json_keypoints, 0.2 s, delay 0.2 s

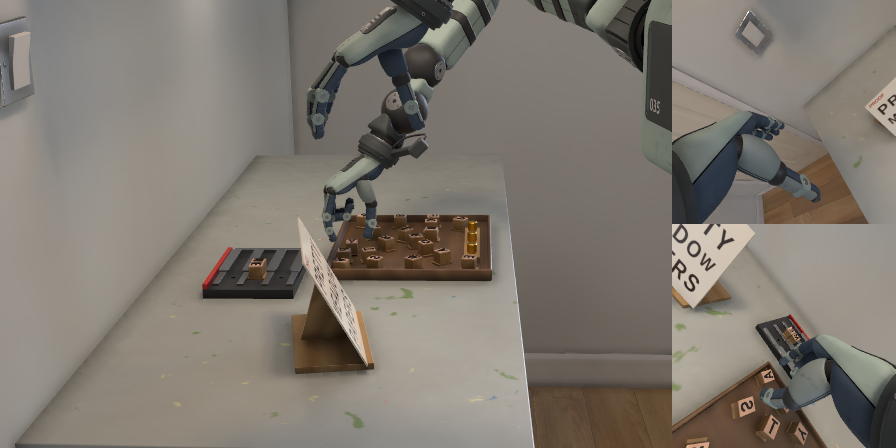R 495 -291 67, -1 16 -99, 100 10 0, 25, tips 13 13 105, 13 65 105, 6 36 62, -8 34 55. L 520 212 329, 0 0 -100, -100 0 0, 81, tips 13 10 103, 18 -89 104, 3 -89 105, -11 -90 102. Base. Camera 642 1304 540, -8 -96 -28, -100 9 -4
{"right": {"points": [496.5, -310.3, 185.8, 472.7, -293.0, 67.3, 517.7, -288.6, 67.5], "thumb": [12.8, 13.0, 104.6], "index": [13.1, 65.5, 105.4], "middle": [5.7, 36.3, 61.9], "ring": [-8.4, 33.6, 55.2]}, "left": {"points": [520.1, 212.0, 449.0, 469.6, 212.0, 329.1, 570.2, 212.0, 329.0], "thumb": [12.6, 10.3, 103.3], "index": [17.7, -89.0, 104.3], "middle": [3.4, -89.5, 105.3], "ring": [-10.6, -90.1, 102.1]}, "base": [0.0, 0.0, 0.000]}

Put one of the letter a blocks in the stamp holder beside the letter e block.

{"right": {"points": [411.6, -338.2, 174.8, 379.3, -311.9, 60.1, 421.7, -297.4, 60.2], "thumb": [12.8, 13.7, 104.6], "middle": [5.7, 36.3, 62.0], "ring": [-8.4, 33.6, 55.3]}, "left": {"points": [520.1, 211.7, 449.1, 469.5, 211.6, 329.2, 570.1, 211.6, 329.0]}, "base": [0.0, 0.1, 0.000]}
